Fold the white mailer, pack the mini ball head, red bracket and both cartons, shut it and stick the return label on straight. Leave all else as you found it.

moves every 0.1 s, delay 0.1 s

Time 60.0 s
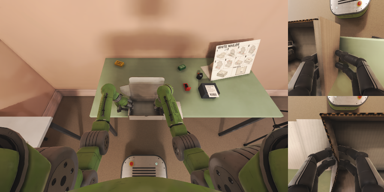C557 R527699350500600506400500498000t518497644i518510644m482507638r482493638e541632270 L468696350540592500408540501004t519504642i518484645m482484645r482505642e445626274 E500557

L502499500500500506500t500488494i500525486m500526486r500479489
L503500500500500516500t500487493i500526485m500527485r500478488e509501499
L504501500500500521500i500527485m500528484r500477488
L504501499500500522500t500485492i500527485m500528484r500477487
L504502500500500523500t500484491i500527485m500528484r500476486
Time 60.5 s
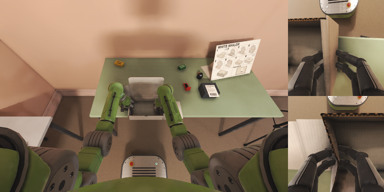C557 R527698350500600506400500498000t518497644i518510644m482507638r482493638e540632270 L468696350514599500401514501003t519505643i518486644m482486644r482505643e450625274 E500557

L504504500500500523500t500483490i500527485m500528484r500474484
L502504499500500516500t500482489i500528485m500528484r500472483
Lt500480488i500528485m500528484r500471481
Lt500479487i500528485m500529484r500469480
Lt500479486i500529484m500529483r500468479
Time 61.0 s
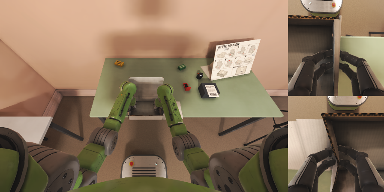C557 R527698350500600506400500498000t518497644i518510644m482507638r482493638e540632271 L468696351492600500400492502003t519506644i518487643m482487643r482506643e454624277 E500557

Lt500481488i500526486m500526486r500472482
L500503499500500499500t500492496i500512496m500512496r500487494
L501501499500500497500t500501500i500500501m500500501r500500501
L502499499500500496500t500501500i500499500m500499500r500501500
L502497499500500495500t500501500i500498500m500498500r500501500
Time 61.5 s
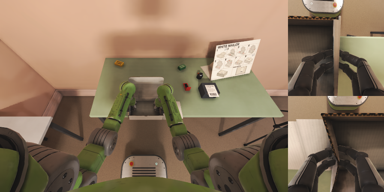C557 R527698350500600506400500498000t518497644i518510644m482507638r482493638e540632271 L469696350495600501400495502007t519509645i518486643m482487643r482509645e453624276 E500557

L502488500500500495500t500501500i500498500m500498500r500500499
L501476500500500495500t500503499i500496500m500496500r500502499
L500463500500500495500t500514500i500486501m500486501r500514500
L499456500499500496500t500519500i500481502m500481502r500519500
L499466500499499497500t499519501i500482502m500483502r500519500
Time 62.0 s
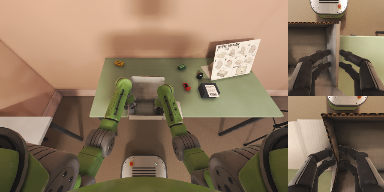C557 R527698350500600506400500498000t518497644i518511644m482507638r482493638e540632270 L470682350504600501400504502033t519522645i518473645m482474645r482522645e451620274 E500557

L499485499t500508501i500494502m500494502r500511501
Lt500500501i500502501m500502501r500502501
Lt500496501i500506501m500505501r500497501
Li500506500m500505500
Lm500504500r500497500
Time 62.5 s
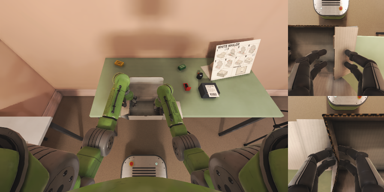C557 R527698350500600506400500498000t518497644i518511644m482507638r482493638e540632270 L469678350505600500400505501043t518528647i518470647m482470647r482529646e451619274 E500557

hold
L499499499
hold
hold
hold
L496486499500500497500t500505500i500496500m500495500r500504500
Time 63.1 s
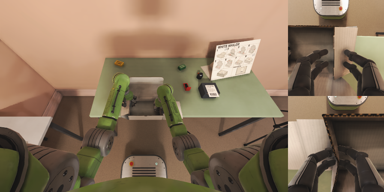C557 R527698350500600506400500498000t518497644i518511644m482507638r482493638e540632270 L469678350505600500400505501040t518528647i518472647m482472647r482528646e451619274 E500557

R500504497 L491475499500500492500t500507500i500494500m500493500r500506500
R500503497 L481484499500500482500t500506500m500494500
L473500498500500472500
R499503497 L469510498500500466500
R499502497 L471514498500500465500
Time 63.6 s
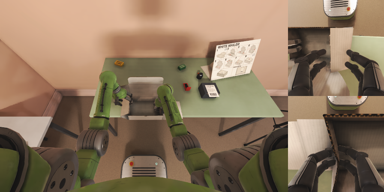C557 R527698349500600506400500498000t518497644i518511644m482507638r482493638e540632270 L460674349541591499409541501052t518534647i518466647m482466647r482534646e443618273 E500557

R499502498 L477520499500500466500
L485525499500499467500
R500502498 L497523499500499473500
L507518499501499480500
L516509499501500492500
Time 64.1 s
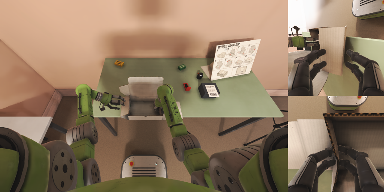C557 R527698349500600506400500498000t518497644i518511644m482507638r482493638e541632269 L455683349580560499440580500052t518534647i518466647m482466647r482534646e432622282 E500557

L521502499500500504500
L525496499500500514500
L527493499500500519500
L528492499500500523500
L526494499500499523500
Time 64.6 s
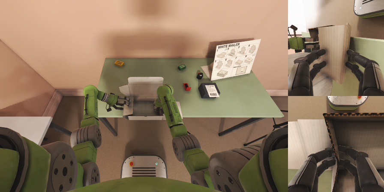C557 R527698349500600506400500498000t518497644i518511644m482507638r482493638e540632270 L466683349570572499428570501053t518535647i518466647m482466647r482535646e440622275 E500557

L517497500501499515500
hold
Lt500499500
Lr500499501
L500500499500501500500i500503500m500503500r500497500
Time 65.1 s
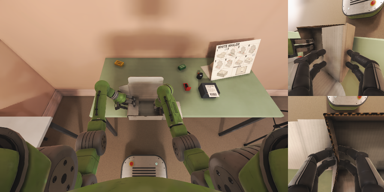C557 R527698349500600506400500498000t518497644i518511644m482507638r482493638e540632270 L472682349556583500417556500053t518535647i518466647m482466647r482535646e444622273 E500557

R500502499498500500500 L500505499500501504500i500505500m500505500r500495500
R500501499497500500500 L500511499500500508500r500500499
R500500499496500500500 L501515499500500510500i500505500m500505500r500501500
R500501499496500500500 L501515499500500510500t500501500i500505500m500505500
R500501499497500500500 L500514499500500510500i500501500m500501500
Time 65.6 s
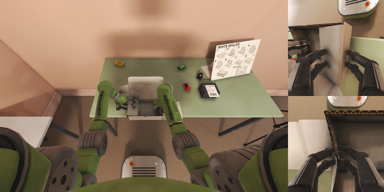C557 R527697349500600502400500498000t518497644i518511644m482507638r482493638e540631272 L471687349546589500411546501047t518534647i518471647m482471647r482534646e445623273 E500557

L499513499500500510500t500493499i500508498m500508498r500490499
L499510499500500510500r500490498
L500507499500500509500t500493499i500508498m500508498r500490498
L499505499500500508500t500494499i500507499m500507499r500493499
L499504499500500508500t500494499i500508499m500508499r500492499
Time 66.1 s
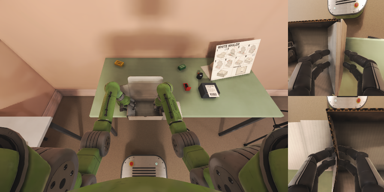C557 R527697349500600501400500498000t518497644i518511644m482507638r482493638e540630273 L471693349531595499405531501033t518528646i518478645m482479645r482526645e447624273 E500557

L499504499500500508500t500493499i500509499m500509499r500492499
L499504499501500508500t500493499i500509498m500510498r500491498
L500504499501500508500t500493499i500510498m500510498r500490498
L500504499500500508500t500492498i500510497m500510497r500489497
L499504499499500509500t500492498i500510497m500510497r500488497
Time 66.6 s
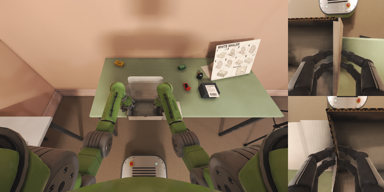C557 R527697349500600501400500498000t518497644i518511644m482507638r482493638e540630273 L470695349516599500401516501013t518518644i518489643m482490643r482517644e450624273 E500557

L499503499500500510500t500492498i500509497m500509497r500487497
L500503499500500510500t500493498i500508497m500509497r500487496
L499504499500500510500t500493498i500510496m500511496r500487496
L498505499500500510500t500492497i500512495m500512495r500486495
L497505499499500508500t500492497i500513495m500513494r500485494
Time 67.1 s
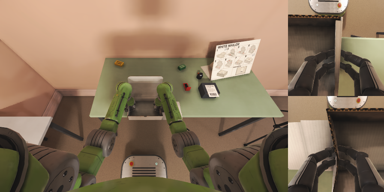C557 R527697350500600501400500498000t518497644i518511644m482507638r482493638e540630273 L468696350497600501400497501005t518513644i518493642m482493643r482513643e452623275 E500557

L496504498499500497500t500491496i500514494m500515493r500484493
L494502498499500485500t500490496i500515494r500483493
Re500499501 L493501498500500478500i500516493m500516493r500482492e485507494
L494500498500501477500t500489495i500518491m500518491r500481491
L495500499500501476500t500489495i500520489m500521489r500481491
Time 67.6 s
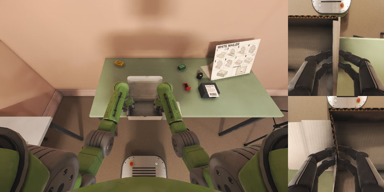C557 R527697349500600501400500498000t518497644i518511644m482507638r482493638e540630273 L467695350516599500401516501004t518512644i518492644m482492644r482512643e448625273 E500557

L497499499500500477500t500489494i500522487m500523487r500480490
L498499499500500485500t500488494i500524486m500524486r500479490
Li500526484m500526484r500478489
Li500528483m500528483r500477489
L501498499500500501500t500487494i500529481m500529481r500476488
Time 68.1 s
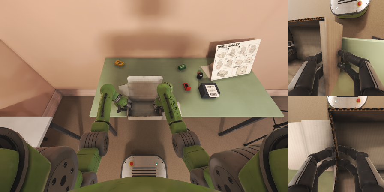C557 R527697349500600501400500498000t518497644i518511644m482507638r482493638e540630273 L467695349540592500408540501005t518511643i518490645m482490645r482511643e445625273 E500557

L502499499500500508500i500530481m500530481
L502501500500501517500t500486493i500531480m500531480r500474487
L503502500499501521500t500485493i500531480m500531479r500473486
L503503499499500522500t500484492i500531479m500531479r500472485
L503504499500500523500t500482491i500531479m500531479r500471484
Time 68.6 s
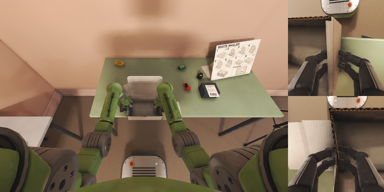C557 R527697349500600501400500498000t518497644i518511644m482507638r482493638e540630273 L468695350516599500401516501003t518512643i518493643m482493643r482512643e450624274 E500557

L502506499500500522500t500481490m500531479r500469482
L501505499500500514500t500480489i500530479r500468481
Lt500478488i500530480m500531479r500466479
Lt500477487i500530480r500465478
Li500531479m500532479r500464477
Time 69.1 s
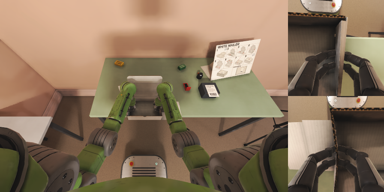C557 R527697350500600501400500498000t518497644i518511644m482507638r482493638e540630274 L468696350491600501400491501003t518513644i518494642m482494642r482513644e453624276 E500557

Lt500482490i500525485m500525485r500471484
Lt500494497i500509496m500509496r500489496
Lt500501500i500500501m500500501r500500501
Lt500501500i500499500m500499500r500501500
Lt500501500i500498500m500498500r500501500
Lt500502500i500498500m500498500r500501500
Lt500506501i500492501m500492501r500506500
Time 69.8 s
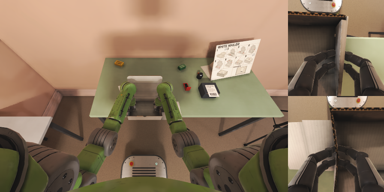C557 R527697349500600501400500498000t518497644i518511644m482507638r482493638e540630273 L468696350491600501400491501008t519515644i518491642m482491643r482515645e454624275 E500557

L499501498t500512502i500482503m500482503r500512501
Lt500509501i500479503m500479503
Lt500506501i500480503m500480503r500507502
Lt500503501i500485502m500485502r500503501
Lr500502501
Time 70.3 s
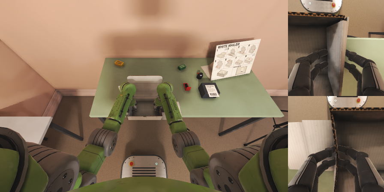C557 R527697349500600501400500498000t518497644i518511644m482507638r482493638e540630273 L468697349491600500400491501044t519527646i518467646m482467647r482527646e453624275 E500557

hold
Li500500501m500500501
Li500503501m500503500
Li500505500m500505500
Li500507500m500506499
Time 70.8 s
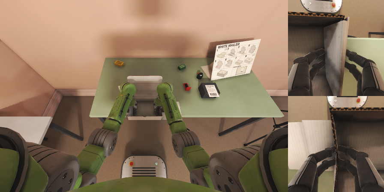C557 R527697349500600501400500498000t518497644i518511644m482507638r482493638e540630273 L468697349492600500400492501048t519528647i518464648m482464647r482528647e453624275 E500557

Li500507499m500507499
Li500507499m500507499
Li500507499m500507500
Li500506499m500506500
Li500506499m500505500
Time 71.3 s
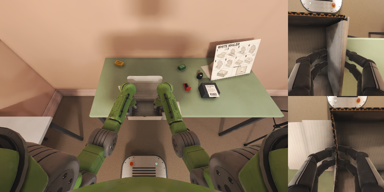C557 R527697349500600501400500498000t518497644i518511644m482507638r482493638e540630273 L468697349491600500400491501041t519528647i518471647m482471647r482528647e453624275 E500557

L499500500500500498500t500496500i500501500m500501500r500496500
L498500500500500492500t500495500i500499500m500499500r500495500
R500501499 L497500499500500485500t500495500r500495500
L496500499500500483500t500495500r500495500
L496500500500500484500t500495500r500495500
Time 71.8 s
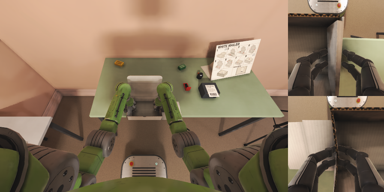C557 R527697349500600501400500498000t518497644i518511644m482507638r482493638e540630273 L467697349509600500400509501036t519522647i518471647m482470647r482522647e450625273 E500557

L497499500500500487500t500495500r500495500
L498499499500500489500t500495500r500495500
L499499499500500491500t500495500r500495500
L499499499500500492500t500495500r500495500
L498498500500500492500t500495500r500495500
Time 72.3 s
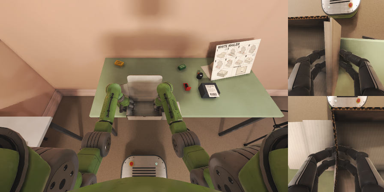C557 R527697349500600501400500498000t518497644i518511644m482507638r482493638e540630273 L467697349529596500404529501028t519514647i518470647m482470647r482515647e447625273 E500557

L498498500500500493500t500499500r500495500
L499498500500500494500t500497499i500503499m500504499r500497499
L500498499500500494500t500484492i500525492m500526491r500478489
R500501498 L500498499500500495500t500471483i500542480m500543479r500462475
L500499499500500496500t500467478i500547473m500547472r500457466
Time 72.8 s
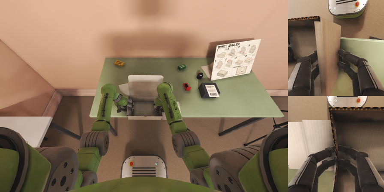C557 R527697349500600501400500498000t518497644i518511644m482507638r482493638e540630273 L466696349539592499408539501005t519504643i518483643m482483643r482505643e445625273 E500557

L501499499t500475483i500535479m500536479r500463471
Li500536479
hold
L502499499500500500500m500537478
L503500499500500507500t500477485
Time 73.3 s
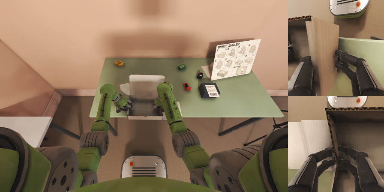C557 R527697349500600500400500498000t518497644i518511644m482507638r482493638e540630273 L466696349538592499408538501004t519503642i518483643m482483643r482505643e445625273 E500557

L504500499500500514500
R499503499 L504500500500500518500
L504500500501500519500t500476483m500534479
R500504499 L504501500501500519500i500533480m500533480
R500505499 L504502500500500519500
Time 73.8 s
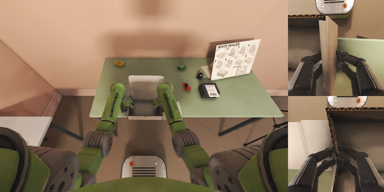C557 R527697349500600501400500498000t518497644i518511644m482507638r482493638e540630273 L467697349505600500400505501003t519505643i518486642m482486642r482505643e450625274 E500557

R500506499 L504502500500500519500i500531482m500532482
R499506499 L504502500500500519500
R500506499 L504502500500500519500t500474482i500530484m500530484r500463470
R500507499 L504502500500500517500
L503502500500500511500t500473481i500528486m500529486r500462469
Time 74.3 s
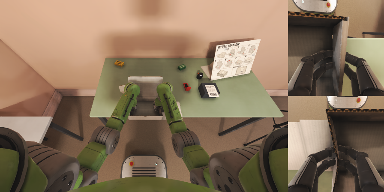C557 R527698350500600501400500498000t518497644i518511644m482507638r482493638e540630274 L467698350474597500403474501003t519506644i518488640m482488640r482506644e457623279 E500557

Lt500472480m500528486r500461467
hold
hold
Rt500508496i500490496m500489495r500511495 L501501500500500501500t500474482i500524489m500525489r500463470
R501505498t500502499i500497499m500497499r500503499 Lt500479486i500517494m500517494r500469477
Rt500499500i500501500m500501500r500499500 L501501500500500501500t500482489i500512497m500512497r500473481
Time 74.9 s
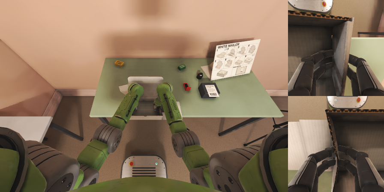C557 R527698350500600501400500498000t518497645i518511644m482507638r482493638e540630274 L468698350474596500404474501003t519506645i518488640m482488641r482506645e458623279 E500557

R501504499t500499500i500501500m500501500r500499500 Lt500485491i500508500m500508500r500476484
R500503499t500498500i500502500m500501500r500499500 L500500499t500486492i500505501m500505501r500478486
R500497499t500498500i500502500m500502500r500498500 L500500499500500500500t500488493i500503501m500503501r500480487
R502481498500501500500t500489501i500508501m500510504r500490504 L500500499500500495500i500502501m500502501r500482488
R504463497t501479501i500515502m500522506r500477507 L499500498500500491500t500489494i500502501m500502501
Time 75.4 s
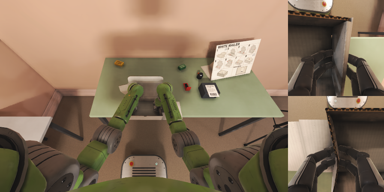C557 R527697349500600500400500498004t518494645i518514644m482509639r482490638e540629272 L467698349475597500403475501004t519506644i518486642m482486642r482506644e457623277 E500557

R503455497t501476501i500520502m500527507r500472507 L498500498500500489500i500502501r500484490
R501456496500498501500t500477501i500521502m500527505r500473505 L498500498500500488500t500491495r500485491
R492465495501489503500t500480501i500521501m500524502r500476502 L498501499500500487500t500492495i500505499r500487492
R481475494501479505500t500482500i500519500m500521500r500480500 L498501499500500487500t500493496m500506499
R472484492502471507500i500512500m500513500r500488500 L498501499501500488500t500494496r500488493
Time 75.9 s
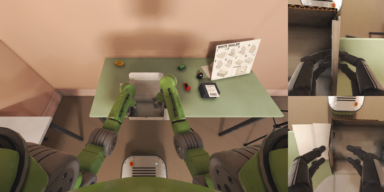C557 R525677347497600502401497489064t518460647i518541647m482545647r482454647e540624270 L467698349497600500400497501005t519504643i518483644m482482644r482503643e452624275 E500557

R467488492503466509500i500505500m500505500r500495500 L498501500501500488500m500507498
R466491491504465510500i500501500m500499500r500501500 L498501499500500487500t500495497i500507498r500489494
R465492492505465510500t500499500m500496500r500503500 L499501499500500488500r500490494
R465497496507466511500m500496500r500504500 L499500499500500493500
R465501500510467514500r500504500 Lr500491495
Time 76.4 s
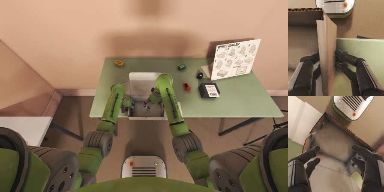C557 R508672344480598502427486433081t518452646i518549647m482551647r482448647e539626269 L467699349519598500402519501005t519503642i518482644m482482645r482502642e448625273 E500557

R465505504512469516500 Lm500508497
R465507506513470517500 L501500500500500500500t500496498
R465509507514470517500
R466509507513471517500 L500500499i500508497
R470508506511477514500 Lm500509497r500492496
